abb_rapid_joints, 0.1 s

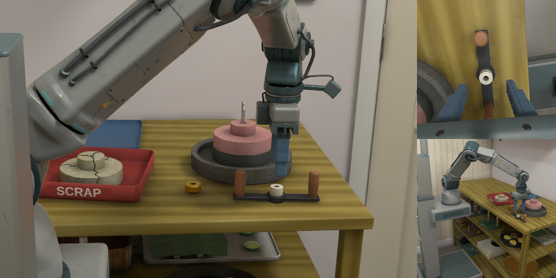R joints 90 46 55 96 -42 61 -108, 379 -432 74, 0 0 -100, -100 8 0, 56. Torso joints 492. Base. Camera -789 -176 519, 94 -10 -32, -10 -99 2
MoveAbsJ [90.2,46.0,55.1,95.6,-42.1,61.2,-107.5], vmax, fine, tool0;
g_MoveTo 55.6;
Set_torso [492.1];
Set_base [0.0,0.0,0.0];

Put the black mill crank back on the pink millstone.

MoveAbsJ [89.9,46.4,54.7,95.7,-42.4,60.8,-107.3], vmax, fine, tool0;
